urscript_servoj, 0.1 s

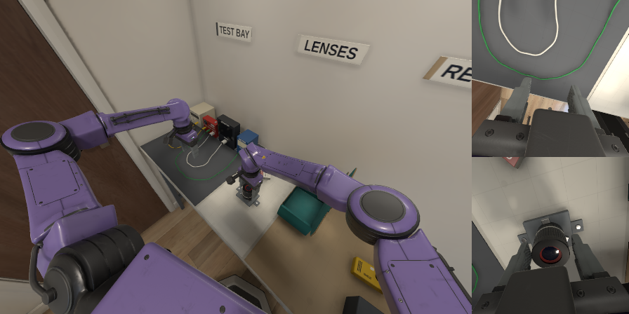R joints 95 -14 67 61 82 85 -111, 475 143 62, 0 0 -100, -38 -92 0, 64. L joints 136 70 34 96 -49 -93 34, 490 441 150, 0 0 -100, -20 -98 0, 59. Torso joints 793. Base. Camera 122 35 656, 62 30 -73, 43 -90 0
servoj([1.6564, -0.2440, 1.1696, 1.0621, 1.4299, 1.4865, -1.9371]) # right
rq_move(81) # right
servoj([2.3791, 1.2189, 0.6009, 1.6783, -0.8505, -1.6188, 0.5879]) # left
rq_move(95) # left
set_torso([0.793])
set_base([0.000, 0.000, 0.0000])

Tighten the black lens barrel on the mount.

servoj([1.6624, -0.2464, 1.1639, 1.0619, 1.4397, 1.4826, -2.2679]) # right
set_base([0.000, 0.000, 0.0002])
